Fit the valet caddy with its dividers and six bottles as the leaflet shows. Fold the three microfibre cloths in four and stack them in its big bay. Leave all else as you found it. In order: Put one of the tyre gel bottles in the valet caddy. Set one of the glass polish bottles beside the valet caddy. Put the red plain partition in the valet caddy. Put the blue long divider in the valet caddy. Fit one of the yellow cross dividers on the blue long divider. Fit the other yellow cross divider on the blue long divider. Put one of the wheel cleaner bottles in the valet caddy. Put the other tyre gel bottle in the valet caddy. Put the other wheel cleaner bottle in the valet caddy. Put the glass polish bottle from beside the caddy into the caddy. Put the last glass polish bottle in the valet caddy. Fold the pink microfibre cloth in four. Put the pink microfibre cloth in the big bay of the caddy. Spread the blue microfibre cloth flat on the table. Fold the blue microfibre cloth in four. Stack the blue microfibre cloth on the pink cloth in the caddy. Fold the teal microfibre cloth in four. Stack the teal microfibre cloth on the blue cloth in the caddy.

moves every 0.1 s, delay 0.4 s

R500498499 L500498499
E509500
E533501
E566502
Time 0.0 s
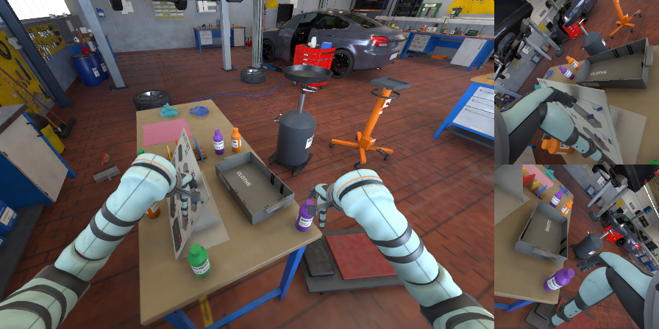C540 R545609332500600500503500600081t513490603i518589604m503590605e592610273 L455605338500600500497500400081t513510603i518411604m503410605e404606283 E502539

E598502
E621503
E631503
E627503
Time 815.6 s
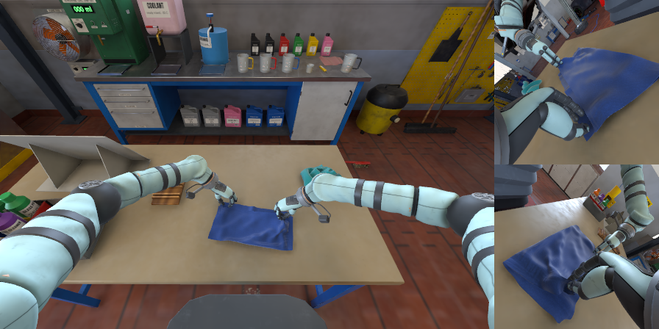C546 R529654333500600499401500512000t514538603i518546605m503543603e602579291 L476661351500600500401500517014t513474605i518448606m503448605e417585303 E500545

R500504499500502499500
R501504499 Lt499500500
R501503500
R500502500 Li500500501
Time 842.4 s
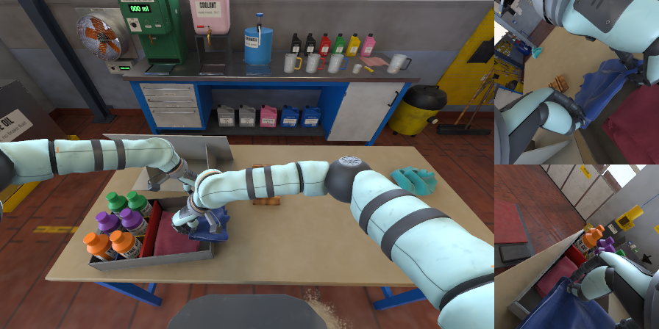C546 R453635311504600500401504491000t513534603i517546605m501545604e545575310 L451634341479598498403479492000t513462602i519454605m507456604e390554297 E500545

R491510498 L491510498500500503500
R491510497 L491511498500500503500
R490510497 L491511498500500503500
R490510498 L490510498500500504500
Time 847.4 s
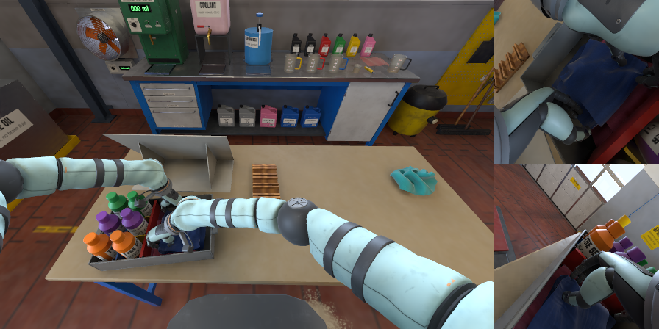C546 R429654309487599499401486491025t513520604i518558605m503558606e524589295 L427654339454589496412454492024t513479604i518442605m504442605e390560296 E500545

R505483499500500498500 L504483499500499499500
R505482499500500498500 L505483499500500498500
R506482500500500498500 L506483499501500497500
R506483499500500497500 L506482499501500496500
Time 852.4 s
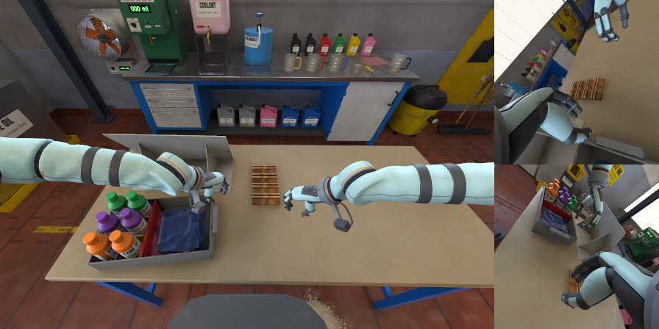C546 R534620320500600500417500556029t513519604i518561605m503560606e616550284 L475619331500600500438500421029t513482604i518439605m503440605e390549298 E500545

R536502494500514500500 L508500493500490500500
R536502493500515500500 L508500493500490500500
R534501493500515499500 L509501492500490500500
R531501494500514499500 L508501493500491500500
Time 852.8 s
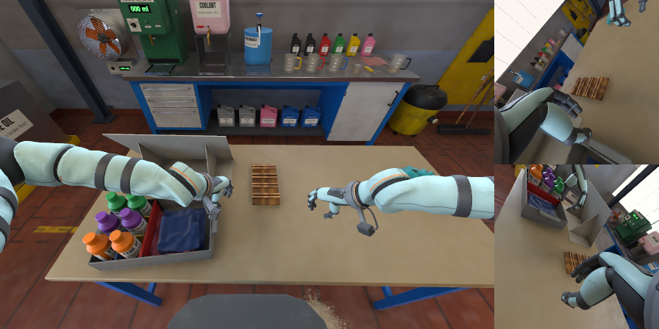C546 R550621320500600500429500570029t513519604i518561605m503560606e624547272 L479620328500600501451501413029t513482604i518439605m503440605e395553302 E500545

R527501495500512500500 L506500495500492500500
R521500496500509500500 L504500496500494500500
R514499496500506499500 L503500496500496500500
R507499497500503499500
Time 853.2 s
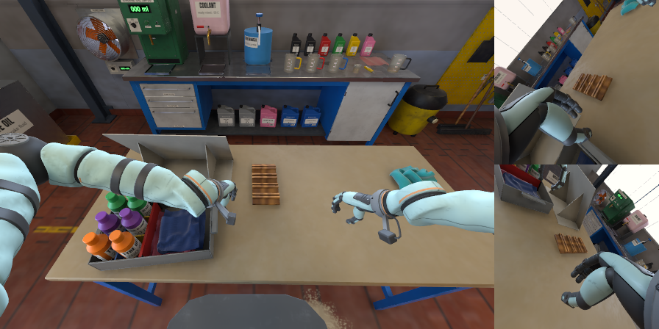C546 R566623318500600500447500585029t513519604i518561605m503560606e628543259 L483620326500600500465500406029t513482604i518439605m503440605e401556305 E500545

L499499499500499500500
hold
hold
hold
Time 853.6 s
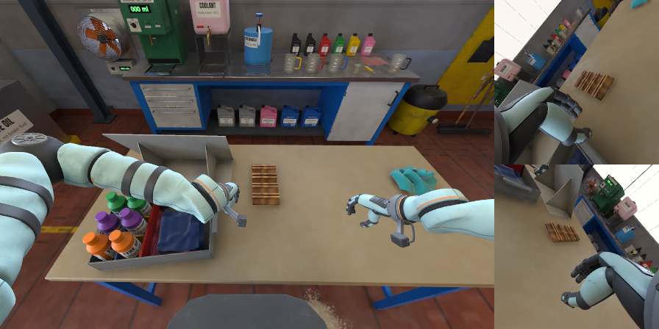C546 R575623316500600500457500590029t513519604i518561605m503560606e629539252 L485621324500600500473500404029t513482604i518439605m503440605e406558308 E500545

hold
R497499499 L498499498
R496499499 L497499498
hold
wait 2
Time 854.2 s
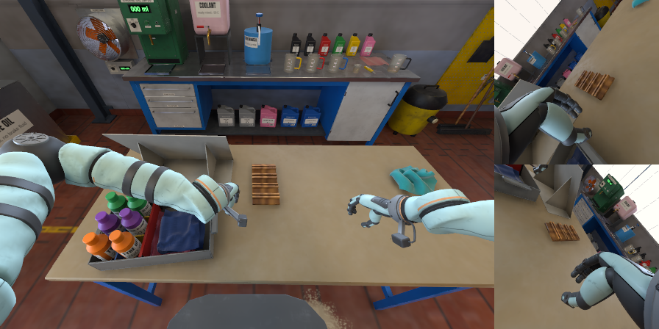C546 R575624316500600500458500591029t513519604i518561605m503560606e629539252 L485621324500600500474500403029t513482604i518439605m503440605e406558308 E500545

B500499500
B500494500
B500485500
B500476500
B500468500
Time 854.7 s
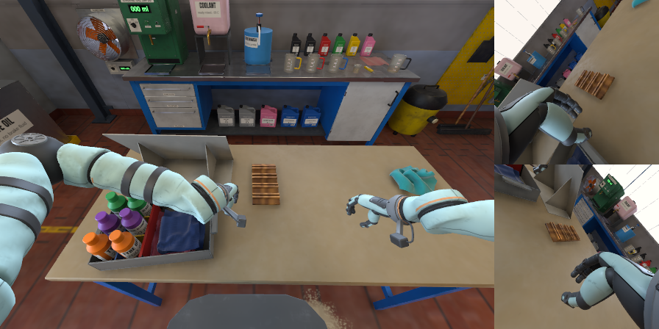C546 R574624316500600500457500591029t513519604i518561605m503560606e629540252 L484621324500600500474500403029t513482604i518439605m503440605e406558308 E500545

B500461499
B501454499
B501448500
R500499500 B500443500
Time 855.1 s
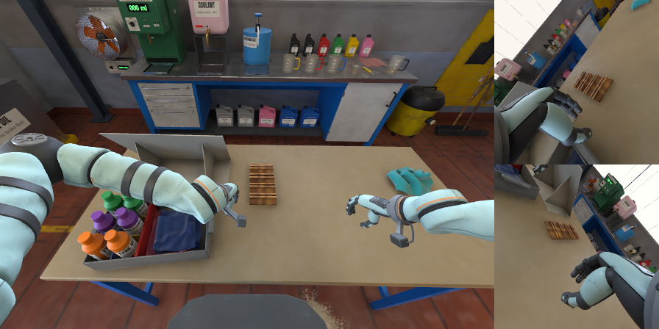C546 R575623316501600500458501591029t513519604i518561605m503560606e633540252 L485621324501600500474500403029t513482604i518439605m503440605e410558308 E500545

B500439499
B501435499
B501433499
B500433499
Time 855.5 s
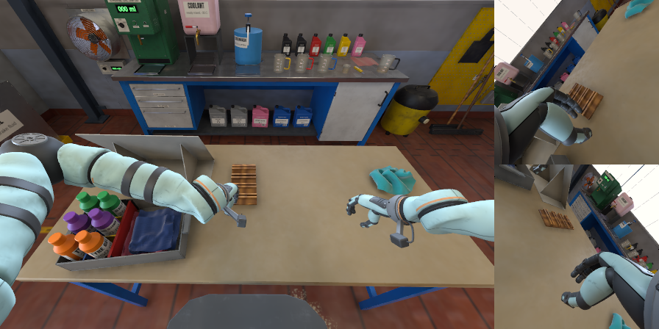C546 R575623316500600500458501591029t513519604i518561605m503560606e633540252 L485621324500600500474500403029t513482604i518439605m503440605e410558307 E500545

B500433499
B500434500
B500436500
B501440499
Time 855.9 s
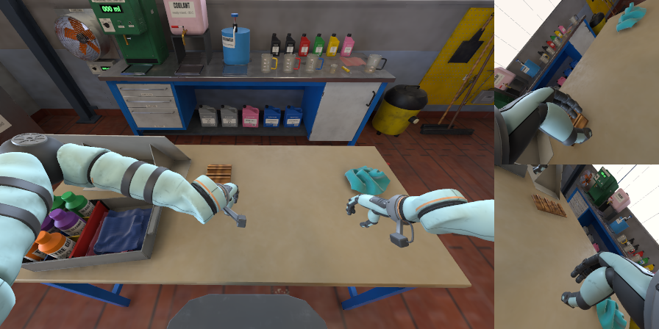C546 R575624317500600500458500591029t513519604i518561605m503560606e629540252 L485621324500600500474500403029t513482604i518439605m503440605e406558308 E500545

B501445499
B500450500
B500456500
B500464499
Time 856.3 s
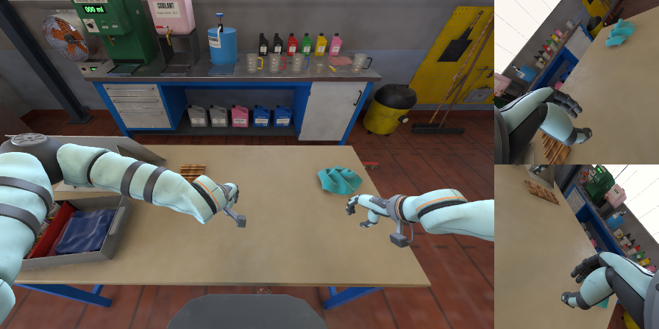C546 R574624316500600500457500591029t513519604i518561605m503560606e628540252 L484621324500600500474500403029t513482604i518439605m503440605e405558307 E500545

B500472499
B500479500
B500488500
hold
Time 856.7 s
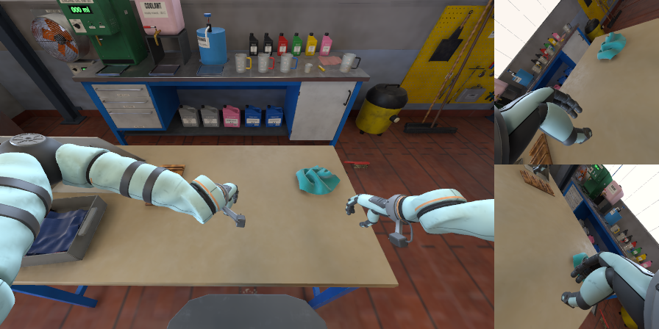C546 R574624316500600500457500590029t513519604i518561605m503560606e628540252 L484621324500600500474500403029t513482604i518439605m503440605e404558307 E500545

hold
B500500500
B500494500
B500482500
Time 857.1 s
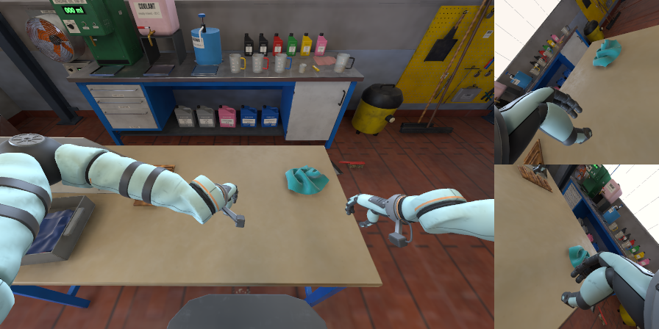C546 R573624317500600500457500590029t513519604i518561605m503560606e627540253 L483621324500600500474500403029t513482604i518439605m503440605e403558307 E500545

B500467500
B499455499
B499449499
B499449499
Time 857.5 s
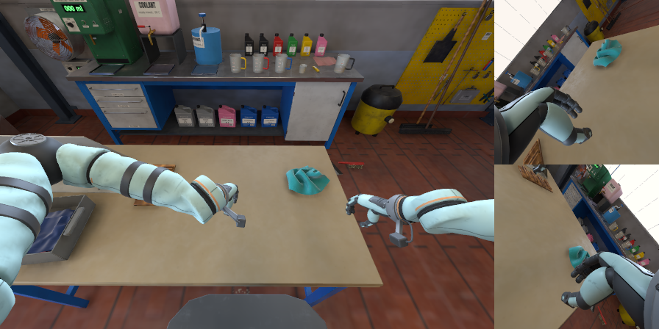C546 R575623316501600500458501591029t513519604i518561605m503560606e633540252 L485621324501600500474500403029t513482604i518439605m503440605e410558308 E500545

B500455500
B500467500
B500482500
hold
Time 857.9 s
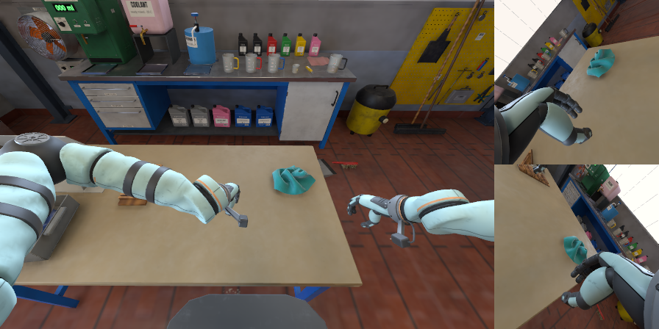C546 R575624316500600500458500591029t513519604i518561605m503560606e631540252 L485621324500600500474500403029t513482604i518439605m503440605e408558308 E500545

hold
hold
hold
hold
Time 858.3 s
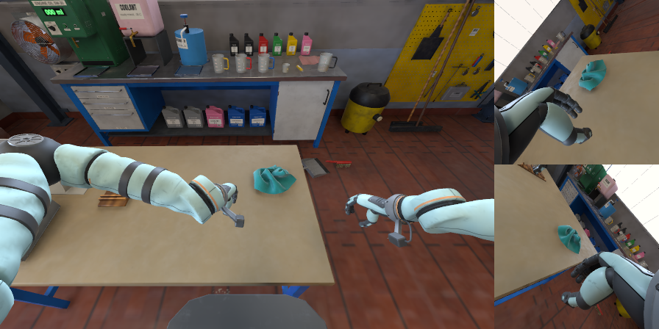C546 R572624317500600500457500590029t513519604i518561605m503560606e625540253 L482621324499600500474500403029t513482604i518439605m503440605e401558307 E500545

hold
hold
hold
hold
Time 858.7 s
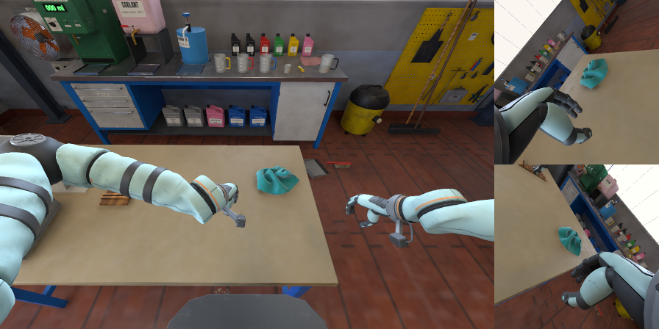C546 R575623316501600500458501591029t513519604i518561605m503560606e630540252 L485621324500600500474500403029t513482604i518439605m503440605e407558308 E500545

hold
R497501505 L502501504500501500500
R495503512500499500500 L506503509500502500500
R492504518 L508506513500502500500
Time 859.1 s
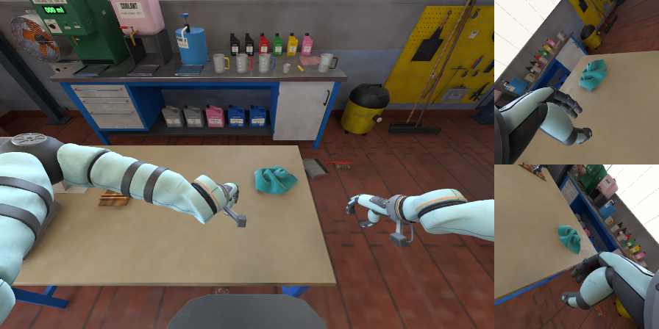C546 R574624316500600500458500591029t513519604i518561605m503560606e629540252 L484621324500600500474500403029t513482604i518439605m503440605e405558307 E500545

R491505522500498500500i500499500 L509507516500503500500
R489506525 L510508518500504500500
R487506526501498500500 L509508518501504500500
R488506525501498500500 L509508518501503499500
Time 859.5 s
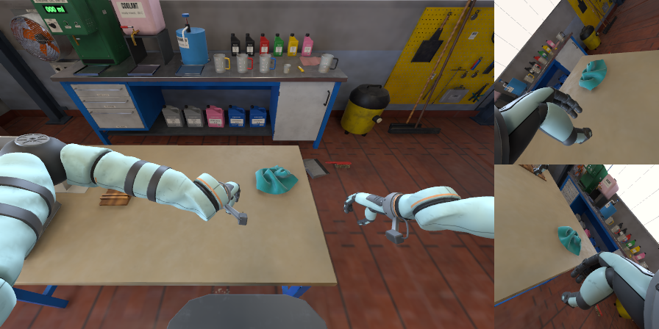C546 R573624319500600500457500590029t513519604i518561605m503560606e629542255 L486622326500600500472500404029t513482604i518439605m503440605e407559308 E500545

R489506525 L510508518500503499500
R488506525501498500500 L510509518500504500500
R488505525m500499500 L510509518501504500500
R488506526500498499500 L510508518501504499500
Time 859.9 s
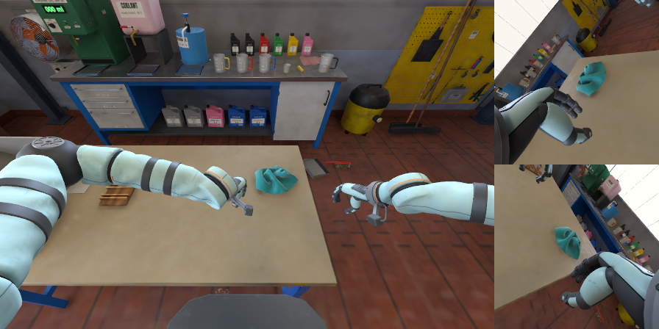C546 R569628330500600499454501589029t513519604i518560605m503560606e626548265 L490626334499600500467500405029t513482604i518439605m503440605e410561309 E500545

R488506526500498499500i500499500 L510508518500504499500
R488506525501498500500t500501501 L510508519500503500500
R488506525501498500500t500500501 L510508519501503500500e516503503
R488506525501498500500t500501500 L510508518501503499500e517503503
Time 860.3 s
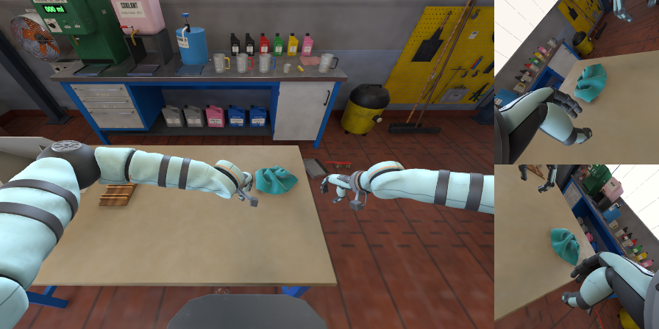C546 R564631342500600500452500588029t513519604i518560605m503560606e622554275 L495631343499600500462500407029t513482604i518439605m503440605e415564310 E500545

R488506525501498500500 L510509517501503499500
R489507525501498500500e480506520 L509509517500503500500
R488508524501498500500 L508510518500502500500
R488510524501497499500 L508510518501502499500
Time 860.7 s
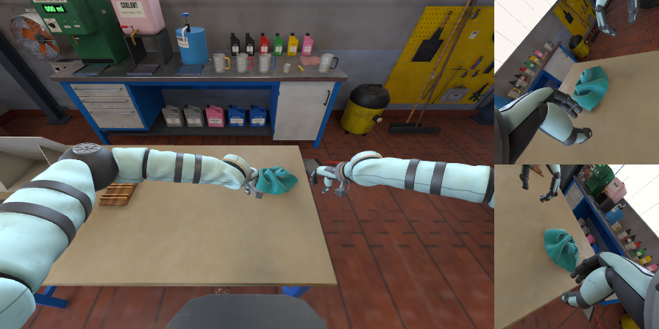C546 R559635354500600499449501586028t513519605i518559605m503559606e615558285 L500635352500600500457500410029t513482604i518439605m503440605e422566311 E500545

R488511523500497500500 L509511517501502500500
R488512522500497500500 L509511517
R488512521501496500500 L508511517501501500500
R489511519501496500500 L507510515
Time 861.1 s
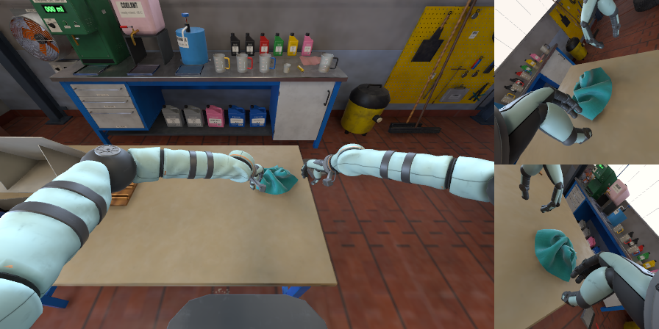C546 R554639365500600500446500584027t513520604i518559605m503559606e606561294 L505640360500600499454499411029t513482604i518439605m503440605e430569312 E500545

R491510517501497499500 L506508512500501499500
R492508512501498499500 L504506509
R493504508 L503504506
R496501504501499500500 L502501502501500500500
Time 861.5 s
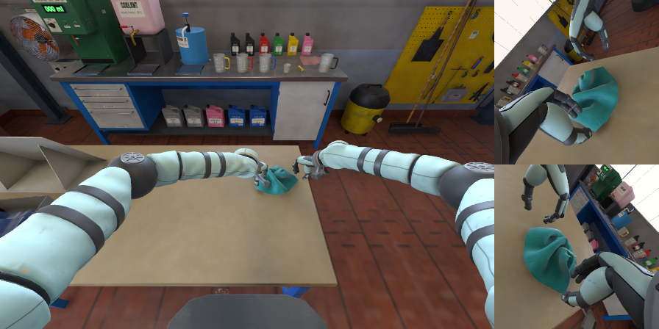C546 R549645376500600499441500581027t513520604i518559605m503559606e595569300 L509646368500600500451500413029t513482604i518439605m503440605e440573311 E500545

hold
hold
L498498499
R499498498
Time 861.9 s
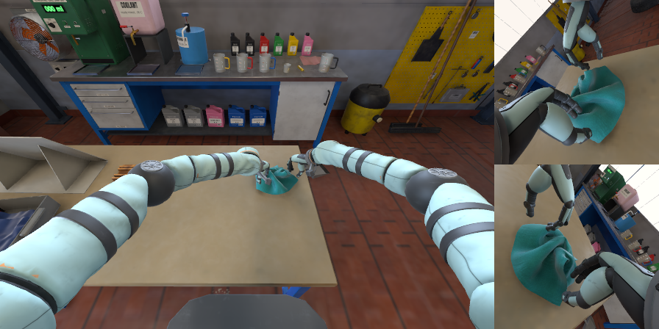C546 R546650382500600500439500579027t513520604i518559605m503559606e586575303 L512650373500600499450500413029t513482604i518439605m503440605e448576309 E500545

hold
hold
hold
L499498497
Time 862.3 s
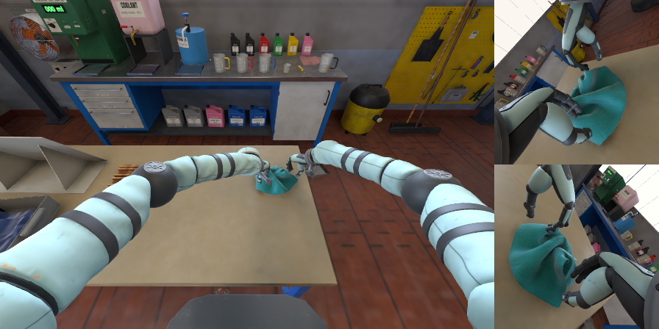C546 R545650383500600500438500578027t513520604i518559605m503559606e585576303 L512650374500600500450500413029t513482604i518439605m503440605e449577309 E500545

R500497498 L499497497
hold
R499498498
hold
hold
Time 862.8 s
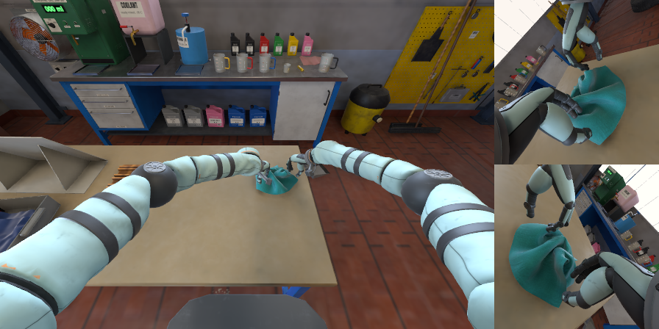C546 R546650383500600500438500579027t513520604i518559605m503559606e585576303 L512650374500600500450500413029t513482604i518439605m503440605e448576309 E500545

R498500498 L499500498
R498502498500499500500 L499503498
R498504498500498500500 L499504498
R498505497500498500500 L499505498
R498505498500497500500 L499506498
R498506498500497500500 L499506498
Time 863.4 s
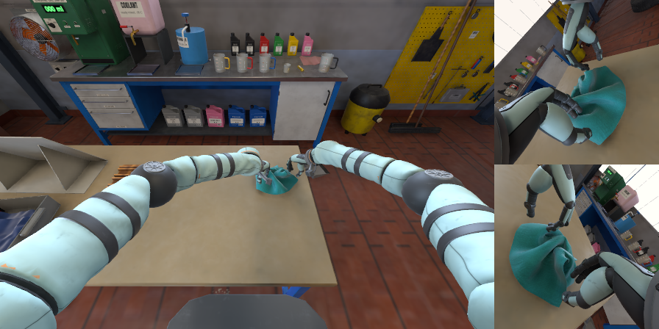C546 R545651383500600500438500578027t513520604i518559605m503559606e585577303 L512650374500600500450500413029t513482604i518439605m503440605e449577308 E500545

R498507497500498500500 L498507498
R497506498500497500500 L498507498
R498506498500497499500 L499506498
R498506498500498499500 L499506498
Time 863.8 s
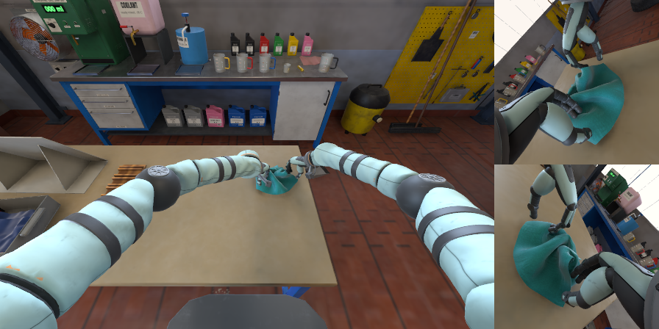C546 R545653383500600500435500576027t513520604i518559605m503559606e583579303 L512653374500600500450500413029t513482604i518439605m503440605e450579307 E500545

R498506497500498500500 L499506498
R498505497500498500500 L499505498
R498503498500498500500 L498503498
R499501498m500499499 L499501498
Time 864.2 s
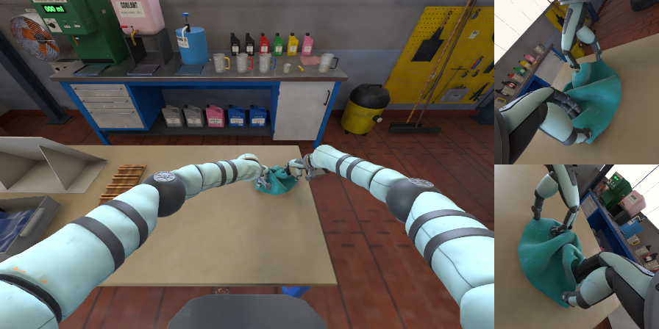C546 R545658382500600499432501573027t513520604i518559605m503559606e579583303 L512658374500600500450500413029t513482604i518439605m503440605e454582305 E500545

hold
R499499498
Rm501500500
hold
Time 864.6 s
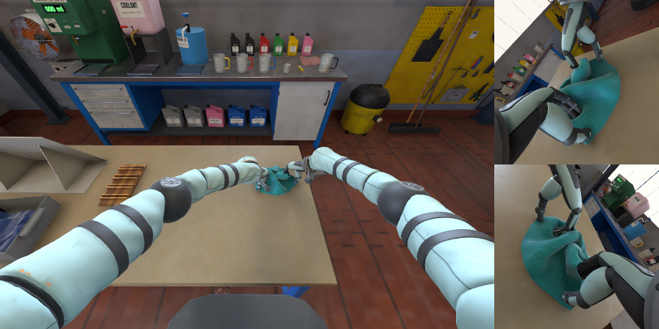C546 R544660382500600499430500571026t513520604i518558605m503559606e576585303 L512660374500600500450500413029t513482604i518439605m503440605e456584304 E500545

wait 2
R499496498
R499494498
R499492498m499501501
R500489498m499500500
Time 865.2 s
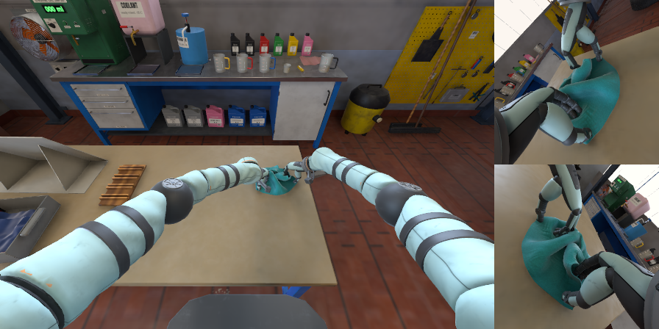C546 R544660382500600499430500571026t513520604i518558605m504558605e576585303 L512661374500600500450500413029t513482604i518439605m503440605e457584304 E500545

R500488499501499500500
R499488499
R499488498
R499488497
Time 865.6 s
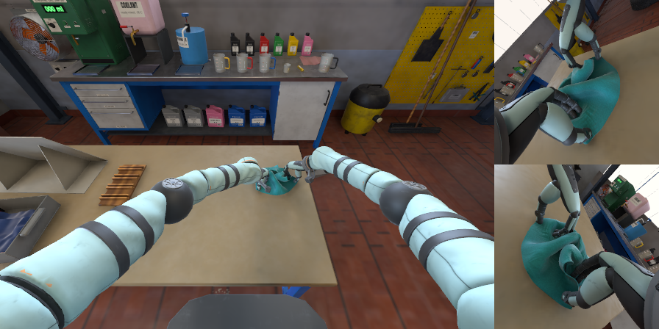C546 R544658382500600499430501571026t513520604i518558605m504559605e578584302 L512661374500600500450500413029t513482604i518439605m503440605e456584304 E500545

R501491495
R504494493
R504496492
R504498491e508495498
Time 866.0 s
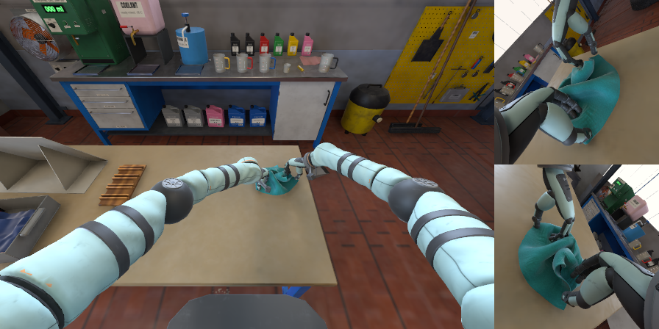C546 R544654382500600500429500570026t513520604i518558605m503558605e581582303 L512661374500600500450500413029t513482604i518439605m503440605e456584304 E500545

R505500490
R504500491
R502503494
R500507496
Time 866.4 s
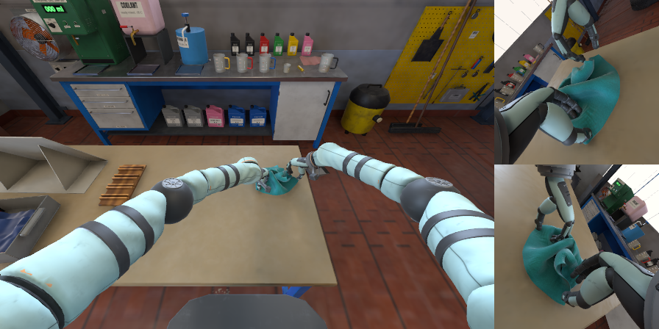C546 R546652380500600500429500570026t513520604i518558605m503558605e586580301 L512661374500600500450500413029t513482604i518439605m503440605e456584304 E500545

R499508498
R498507500 L498498498
R496505502
R494504503
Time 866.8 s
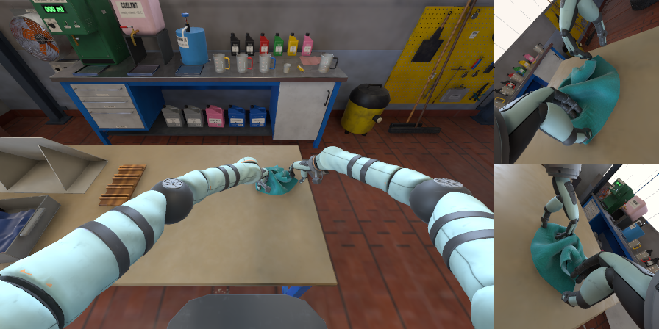C546 R548654377500600500429500570026t513520604i518558605m503558605e589579300 L512661374500600500450500413029t513482604i518439605m503440605e456584304 E500545

R493502504
R493501505
R494501504
R495502502
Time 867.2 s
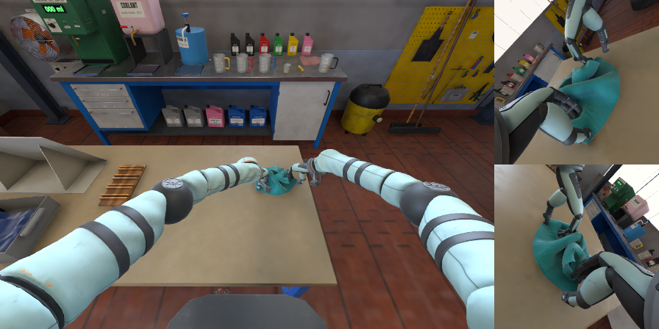C546 R547658378500600500429500570026t513520604i518558605m503558605e586582300 L512661374500600500450500413029t513482604i518439605m504440605e456584304 E500545

R496502501
R497501500
hold
R499499499500500499500m500501501
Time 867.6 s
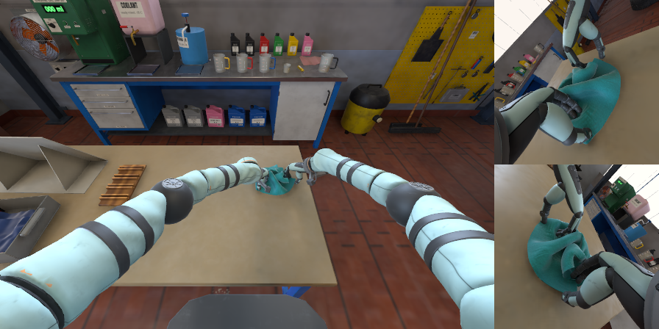C546 R545660380500600500429500570026t513520604i518558605m503558605e581584302 L512661374500600500450500413029t513482604i518439605m504440605e456584304 E500545

hold
Rm501501501
hold
Ri500501500
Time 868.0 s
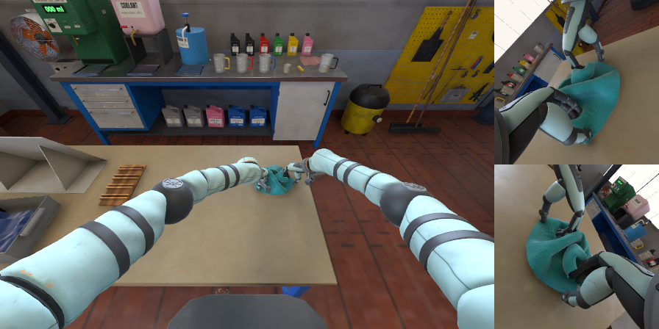C546 R544660381500600500429500570026t513520604i518558605m503558605e578585302 L512661374500600500450500413029t513482604i518439605m504440605e456584304 E500545

Rm500502501
Ri500502500
R499496498
R499493498i499502500
R499491499
R498489499i500499500
R498487499m500499499
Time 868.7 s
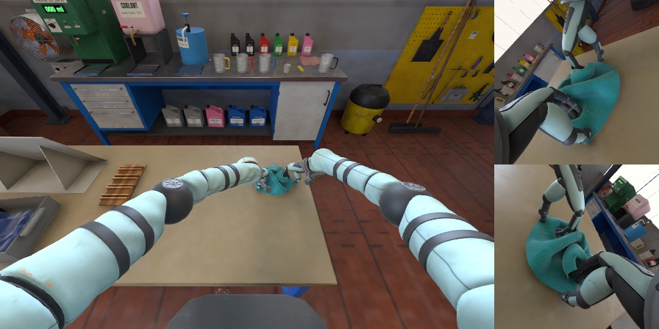C546 R544660381500600500429500570026t513520604i518558605m504558605e578585302 L512661374500600500450500413029t513482604i518439605m504440605e457584304 E500545

R499486499
R500488497
R502490496
R503493493
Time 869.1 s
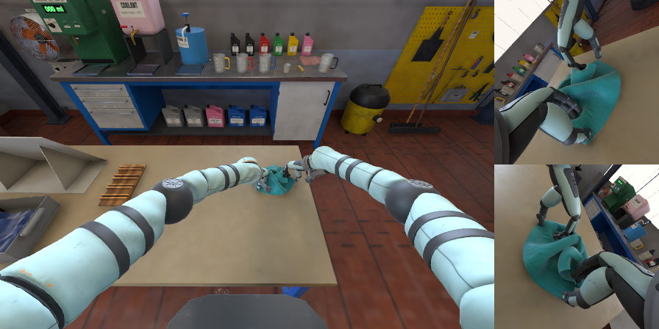C546 R544657381500600500429500570027t513520604i517559605m504560606e580583302 L512661374500600500450500413029t513482604i518439605m504440605e456584304 E500545

R505497491
R505499490
R505500490
R503504492
